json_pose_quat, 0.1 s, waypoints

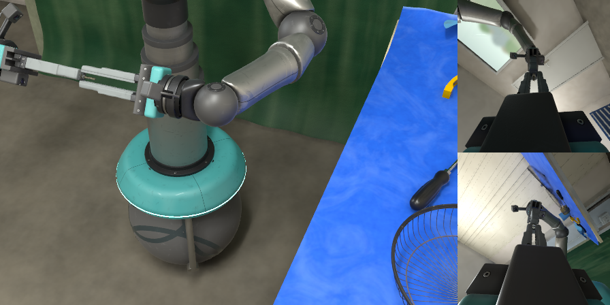R 418 44 209, 0 100 0, -75 0 -67, 6. L 419 69 208, 1 -100 0, 58 1 -81, 13. Camera 1119 605 823, -68 -28 -68, -36 93 -2
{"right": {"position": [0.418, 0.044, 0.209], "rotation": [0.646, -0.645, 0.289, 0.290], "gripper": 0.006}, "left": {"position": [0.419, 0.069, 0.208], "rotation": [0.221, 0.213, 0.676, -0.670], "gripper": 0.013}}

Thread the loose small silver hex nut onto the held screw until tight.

{"right": {"position": [0.419, 0.043, 0.209], "rotation": [0.644, -0.643, 0.292, 0.293], "gripper": 0.000}, "left": {"position": [0.418, 0.068, 0.209], "rotation": [0.226, 0.217, 0.675, -0.667], "gripper": 0.000}}
